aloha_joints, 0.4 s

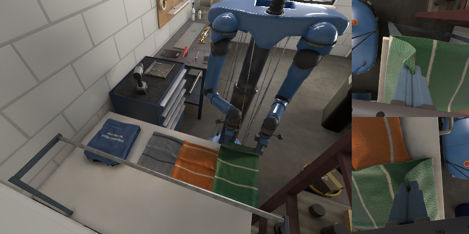R joints -41 -14 121 -9 -96 -51, 332 -45 929, 23 0 -97, -97 0 -23, 5. L joints -17 -24 128 -4 -91 -74, 329 156 928, 23 0 -97, 97 0 23, 5. Torso joints 787. Base. Camera 1064 -111 1902, -63 -25 -74, -35 94 -2
[-0.290, -0.412, 2.230, -0.064, -1.594, -1.292, 0.05, -0.708, -0.245, 2.108, -0.153, -1.679, -0.889, 0.05, 0.787, 0.000, 0.000, 0.000]

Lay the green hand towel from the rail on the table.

[-0.226, -0.279, 2.110, -0.030, -1.698, -1.356, 0.00, -0.599, -0.127, 1.974, -0.076, -1.730, -0.975, 0.07, 0.787, 0.000, 0.000, 0.000]
